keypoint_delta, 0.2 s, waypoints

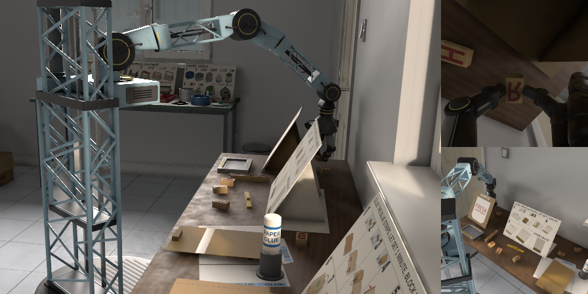R 450 534 2123, -2 100 7, -39 -7 92, 24, tips 0 -25 175, 30 103 173, 0 22 177, -30 103 173. Base. Camera 581, 1 23 97, 100 -2 0

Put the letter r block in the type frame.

R509449491496500514509501488t500513495i500506496m500481493r500506496 B500500500
